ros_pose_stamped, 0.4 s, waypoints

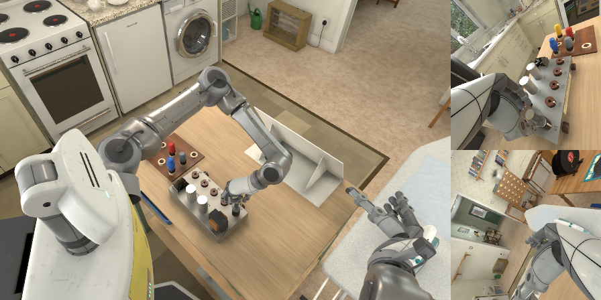R 617 -40 604, 5 99 -10, 89 -9 -44, 104, tips 9 -10 133, 25 112 135, 7 113 135, -11 113 131. L 429 268 154, 0 0 -100, 97 -23 0, 33, tips 15 -26 134, 25 -75 135, 6 -76 135, -11 -43 71. Camera 250 -283 1116, 15 63 -76, 98 -22 1
right_pose: {position: {x: 0.6165, y: -0.0401, z: 0.6040}, orientation: {x: -0.641, y: -0.376, z: -0.369, w: 0.558}}
right_gripper: {position: 0.1037}
right_thumb: {thumb_x: 0.0088, thumb_y: -0.0100, thumb_z: 0.1331}
right_index: {index_x: 0.0249, index_y: 0.1122, index_z: 0.1349}
right_middle: {middle_x: 0.0065, middle_y: 0.1127, middle_z: 0.1353}
right_ring: {ring_x: -0.0114, ring_y: 0.1131, ring_z: 0.1313}
left_pose: {position: {x: 0.4289, y: 0.2680, z: 0.1539}, orientation: {x: 0.783, y: 0.621, z: -0.001, w: 0.001}}
left_gripper: {position: 0.0331}
left_thumb: {thumb_x: 0.0146, thumb_y: -0.0260, thumb_z: 0.1338}
left_index: {index_x: 0.0254, index_y: -0.0751, index_z: 0.1353}
left_middle: {middle_x: 0.0064, middle_y: -0.0755, middle_z: 0.1353}
left_ring: {ring_x: -0.0107, ring_y: -0.0433, ring_z: 0.0711}

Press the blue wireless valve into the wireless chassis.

right_pose: {position: {x: 0.6166, y: -0.0401, z: 0.6038}, orientation: {x: -0.641, y: -0.376, z: -0.369, w: 0.558}}
left_pose: {position: {x: 0.4244, y: 0.2736, z: 0.1847}, orientation: {x: 0.786, y: 0.618, z: -0.002, w: 0.001}}
left_gripper: {position: 0.0333}
left_thumb: {thumb_x: 0.0147, thumb_y: -0.0261, thumb_z: 0.1338}
left_index: {index_x: 0.0253, index_y: -0.0756, index_z: 0.1353}
left_middle: {middle_x: 0.0064, middle_y: -0.0763, middle_z: 0.1353}
left_ring: {ring_x: -0.0107, ring_y: -0.0434, ring_z: 0.0705}
